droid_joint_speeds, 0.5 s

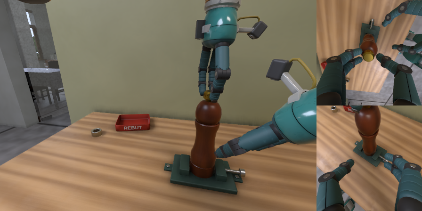R joints 53 46 -47 124 45 -70 122, 455 -34 141, 47 47 -75, 71 -71 0, 71, tips 0 -45 146, 12 43 147, -12 43 147. L joints 94 31 -62 74 86 -100 77, 518 28 220, -1 0 -100, -96 -27 1, 32, tips 0 25 145, 12 -24 146, -12 -24 147. Torso joints 478. Base. Head 20 19. Camera 196 31 293, 89 32 -33, 34 -94 0

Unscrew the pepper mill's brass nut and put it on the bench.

[0.01, 0.00, 0.01, 0.01, 0.00, -0.01, 0.00, 0.43, 0.000, 0.000, 0.000, 0.000, 0.000, 0.000, 0.000, 0.000, 0.000, 0.02, 0.02, -0.03, 0.02, 0.03, 0.02, -1.96, 0.75, 0.000, 0.000, 0.000, 0.000, 0.000, 0.000, 0.000, 0.000, 0.000, -0.002, 0.000, 0.000, 0.000, 0.00, 0.00]
